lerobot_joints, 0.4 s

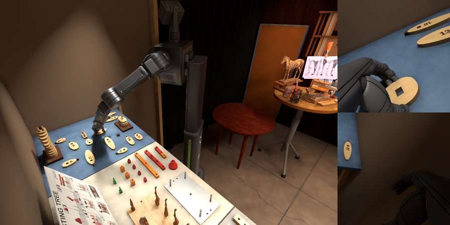R joints 50 80 -60 132 56 -57 40, 439 -262 303, 0 0 -100, 96 30 0, 65, tips 12 0 104, 20 78 105, 6 78 106, -8 34 56, -18 33 50. L joints 51 48 -100 65 118 -4 -20, 528 287 13, -1 -25 -97, -98 18 -3, 40, tips 13 -13 104, 20 -66 105, 6 -65 105, -8 -34 52, -17 -33 47. Torso joints 929. Base. Camera -346 1079 789, 33 -80 -51, -93 -37 -2
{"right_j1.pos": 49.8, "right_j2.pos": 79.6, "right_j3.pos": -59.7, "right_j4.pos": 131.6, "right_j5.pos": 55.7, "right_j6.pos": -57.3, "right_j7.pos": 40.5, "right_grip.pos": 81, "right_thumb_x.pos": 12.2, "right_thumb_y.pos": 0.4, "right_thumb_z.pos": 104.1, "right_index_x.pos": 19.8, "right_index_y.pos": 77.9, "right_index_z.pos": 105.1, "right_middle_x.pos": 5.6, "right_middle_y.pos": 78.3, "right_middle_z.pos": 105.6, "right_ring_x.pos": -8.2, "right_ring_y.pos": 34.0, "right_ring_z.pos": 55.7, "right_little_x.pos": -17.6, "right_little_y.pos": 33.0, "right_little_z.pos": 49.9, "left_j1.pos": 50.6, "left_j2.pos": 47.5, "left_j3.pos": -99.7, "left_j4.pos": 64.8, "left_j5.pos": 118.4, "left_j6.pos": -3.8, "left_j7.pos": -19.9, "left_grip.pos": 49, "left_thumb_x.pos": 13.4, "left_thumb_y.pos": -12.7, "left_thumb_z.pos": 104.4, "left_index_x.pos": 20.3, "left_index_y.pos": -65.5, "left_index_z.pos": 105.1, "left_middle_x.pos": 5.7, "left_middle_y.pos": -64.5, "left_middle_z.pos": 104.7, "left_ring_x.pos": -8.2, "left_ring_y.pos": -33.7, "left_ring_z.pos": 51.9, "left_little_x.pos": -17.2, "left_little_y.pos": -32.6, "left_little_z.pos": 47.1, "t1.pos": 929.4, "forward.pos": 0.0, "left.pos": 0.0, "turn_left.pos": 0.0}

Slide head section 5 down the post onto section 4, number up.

{"right_j1.pos": 49.8, "right_j2.pos": 79.8, "right_j3.pos": -59.7, "right_j4.pos": 131.9, "right_j5.pos": 55.6, "right_j6.pos": -57.2, "right_j7.pos": 40.6, "right_grip.pos": 81, "right_thumb_x.pos": 12.3, "right_thumb_y.pos": 0.4, "right_thumb_z.pos": 104.1, "right_index_x.pos": 19.8, "right_index_y.pos": 78.0, "right_index_z.pos": 105.1, "right_middle_x.pos": 5.6, "right_middle_y.pos": 78.4, "right_middle_z.pos": 105.5, "right_ring_x.pos": -8.2, "right_ring_y.pos": 34.1, "right_ring_z.pos": 55.7, "right_little_x.pos": -17.4, "right_little_y.pos": 32.9, "right_little_z.pos": 50.0, "left_j1.pos": 84.2, "left_j2.pos": 50.6, "left_j3.pos": -137.6, "left_j4.pos": 83.9, "left_j5.pos": 124.5, "left_j6.pos": 1.7, "left_j7.pos": -8.9, "left_grip.pos": 31, "left_thumb_x.pos": 13.1, "left_thumb_y.pos": -24.6, "left_thumb_z.pos": 102.4, "left_index_x.pos": 19.3, "left_index_y.pos": -58.5, "left_index_z.pos": 104.1, "left_middle_x.pos": 4.7, "left_middle_y.pos": -58.5, "left_middle_z.pos": 103.7, "left_ring_x.pos": -8.1, "left_ring_y.pos": -33.6, "left_ring_z.pos": 48.8, "left_little_x.pos": -17.1, "left_little_y.pos": -32.6, "left_little_z.pos": 44.8, "t1.pos": 929.4, "forward.pos": 0.0, "left.pos": 0.0, "turn_left.pos": 0.0}
